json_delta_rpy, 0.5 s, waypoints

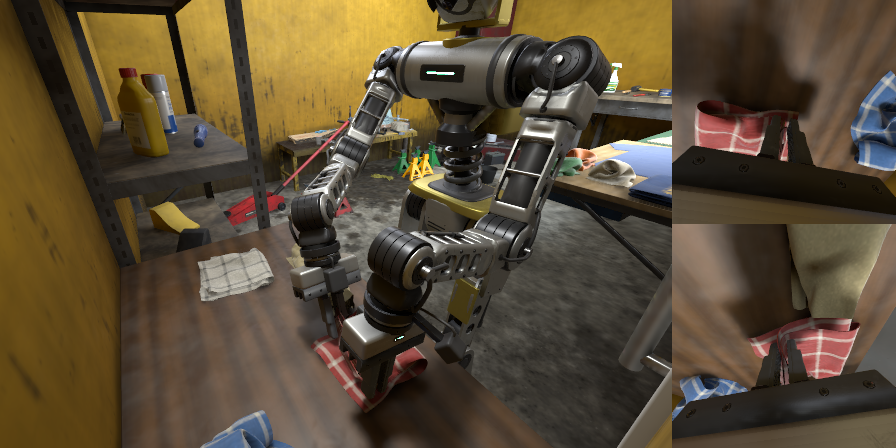R 475 162 848, 3 40 -92, -100 -2 -4, 11. L 489 286 853, 14 0 -99, 99 3 14, 12. Base. Camera 685 517 1269, -46 -76 -46, -85 52 -2

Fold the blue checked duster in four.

{"right": {"position": {"x": 2.0, "y": 1.0, "z": 1.0}, "rotation": {"roll": 0.1, "pitch": 0.0, "yaw": 0.0}, "grip": 0.16}, "left": {"position": {"x": 2.4, "y": -0.5, "z": -0.5}, "rotation": {"roll": 0.1, "pitch": 0.0, "yaw": 0.0}, "grip": 0.16}, "base": {"forward": 0.1, "left": 0.0, "turn_left": 0.0}}
